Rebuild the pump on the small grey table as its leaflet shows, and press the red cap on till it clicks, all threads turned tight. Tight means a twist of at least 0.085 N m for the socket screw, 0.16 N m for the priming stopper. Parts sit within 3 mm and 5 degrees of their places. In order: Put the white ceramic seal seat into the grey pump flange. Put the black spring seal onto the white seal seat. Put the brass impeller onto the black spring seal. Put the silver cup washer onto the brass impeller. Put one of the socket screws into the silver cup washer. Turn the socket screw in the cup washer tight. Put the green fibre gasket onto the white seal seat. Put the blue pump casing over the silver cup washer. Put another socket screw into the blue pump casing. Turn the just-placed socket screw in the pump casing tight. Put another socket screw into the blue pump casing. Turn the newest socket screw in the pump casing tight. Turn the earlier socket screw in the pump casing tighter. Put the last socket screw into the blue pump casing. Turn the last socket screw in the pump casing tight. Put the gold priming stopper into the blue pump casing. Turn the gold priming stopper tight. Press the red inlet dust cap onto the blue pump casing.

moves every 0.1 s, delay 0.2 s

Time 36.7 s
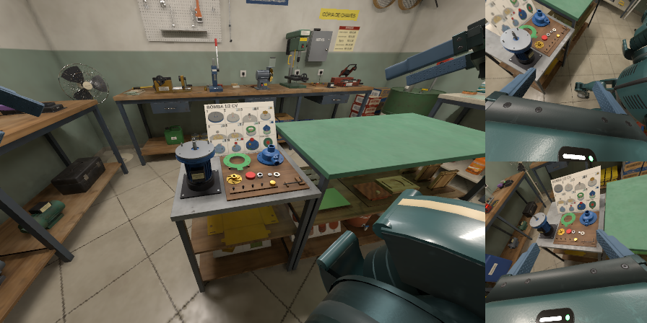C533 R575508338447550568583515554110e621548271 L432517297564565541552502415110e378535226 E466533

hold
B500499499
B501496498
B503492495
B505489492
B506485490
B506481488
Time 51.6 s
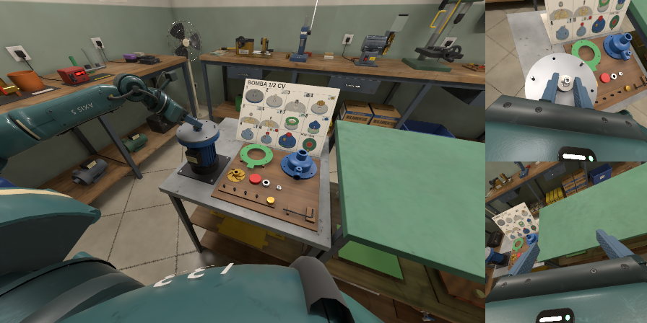C542 R635504231525550583592515463110e607544155 L461573378555571544563499422028e383543295 E520542

L500505500
L500505500
L500505500
L500505500e499497500
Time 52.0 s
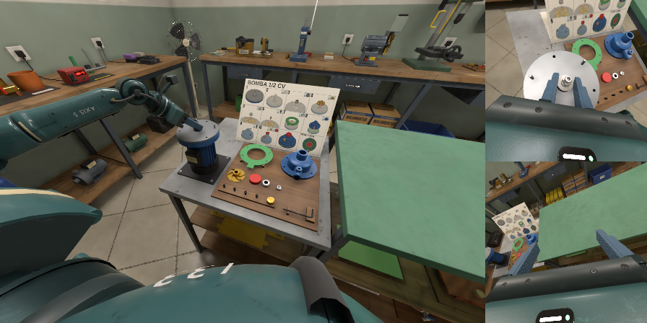C542 R635504231525550583592515463110e607544155 L461575378555571544563499422028e383543295 E520542

L500505500
L500500500
hold
hold
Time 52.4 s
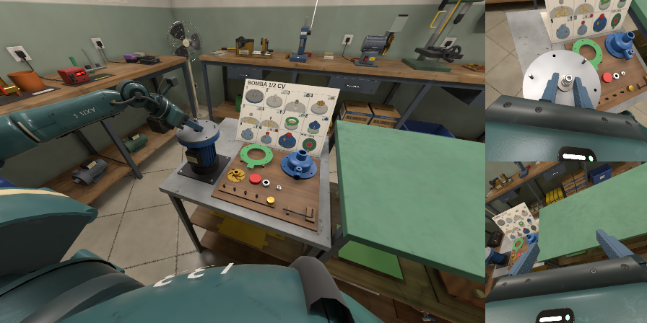C542 R635504231525550583592515463110e606544155 L461575378555571544563500422028e383542295 E520542

hold
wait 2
L500500500500500500516
hold
hold
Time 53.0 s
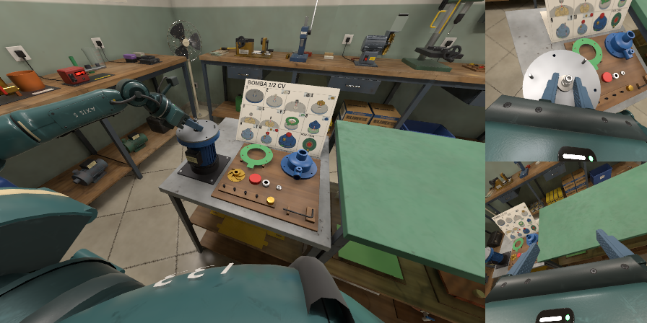C542 R635504231525550583592515463110e607544155 L461575378555571544563500422028e383542295 E520542

hold
hold
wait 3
L498493498
L496484496
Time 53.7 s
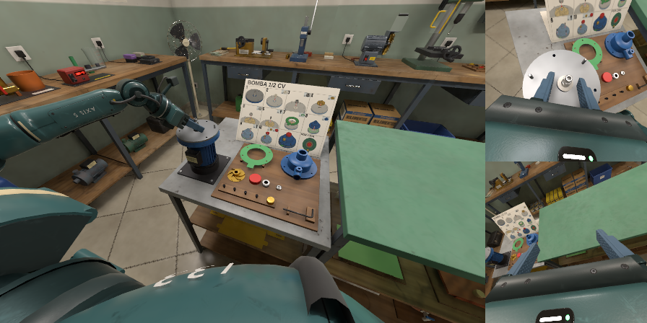C542 R635504231525550583592515463110e607544155 L461575378555571544563500422044e383542295 E520542

L496473493500502500500
L497466489499504501500
L503461484499506501500
L512462480499508501500
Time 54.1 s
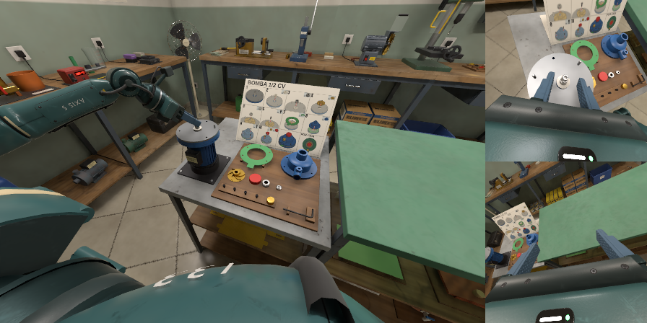C542 R635504231525550583592515463110e607544155 L459565375556571542561500421044e382540294 E520542

L526477477500509501500
L537496477500509501497
L544513479499510501500
L547525480499511501500
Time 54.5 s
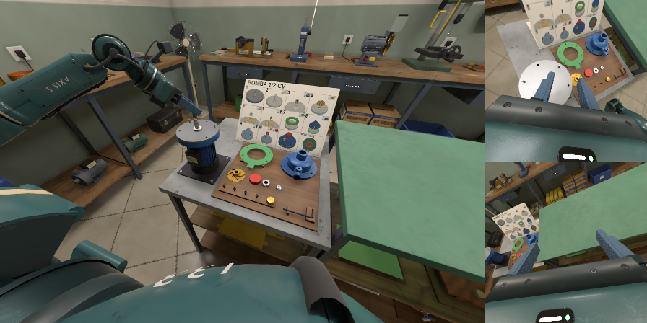C542 R634504231525550583592515463110e607544155 L469554365560572535550500413043e384539297 E520542

L546532483499512501500
L544536485499512501500
L542538486499512501500
L541539486500512501500
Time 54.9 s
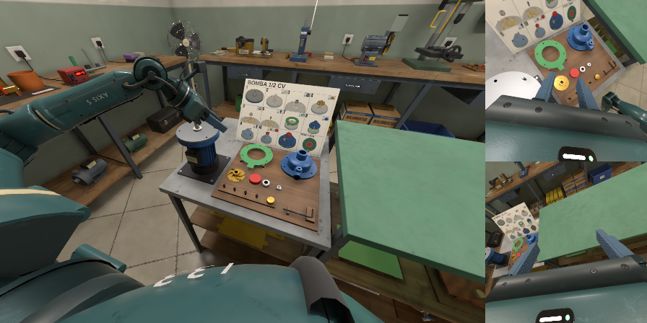C542 R634504231525550583592515463110e607544155 L487565358563574524536500407041e390542304 E520542

L539540488500511501497
L538542489500511501497
L537543490500511501500
L535542492500509501500
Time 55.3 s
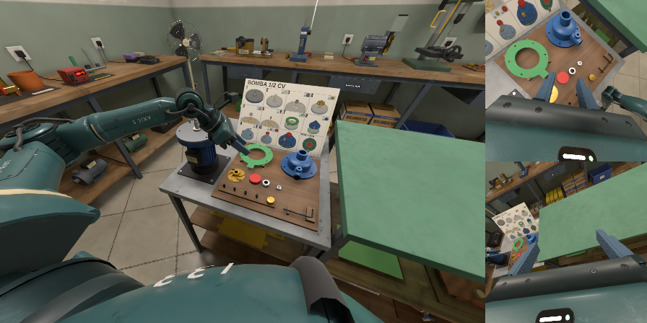C542 R634504231525550583592515463110e607544155 L507586352565575511517500401038e403552314 E520542

L530539493500507501500
L524535494500506501500
L515526496
L507518498
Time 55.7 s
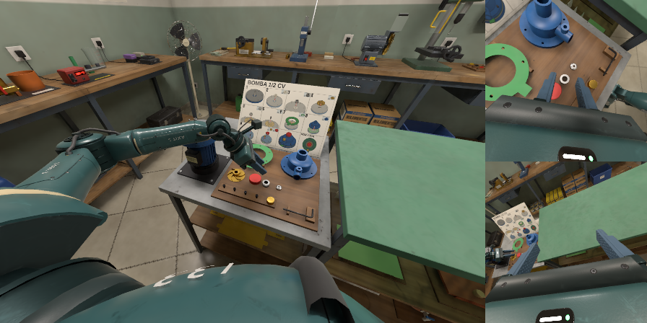C542 R634504231525550583592515463110e607544155 L520601349565576503506500400038e413558319 E520542

L502509500
hold
hold
hold
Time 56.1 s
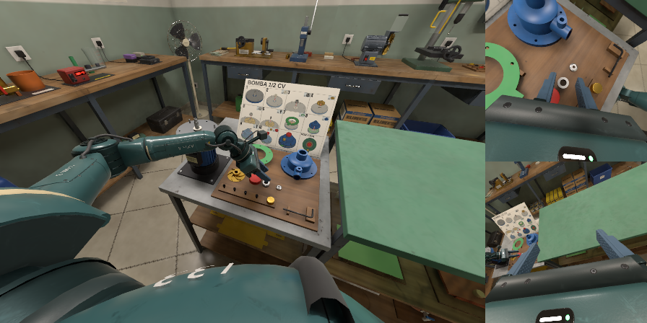C542 R635504231525550583592515463110e607544155 L523608348565576502504500400038e417562319 E520542

L502507500500501500500
L504514500
L504520500
L503521501501500500500
L501518500
